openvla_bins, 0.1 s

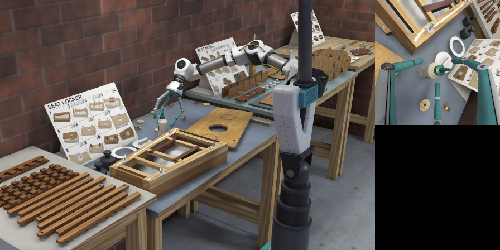R -123 -20 2361, -37 90 -21, -92 -33 18, 87, tips 0 -50 199, 43 25 199, -43 25 199. Base. Camera 971, 1 -93 -37

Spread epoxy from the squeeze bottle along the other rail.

129 126 128 128 128 128 134 128 127 128 129 128 128 127 129 128 128 128 128
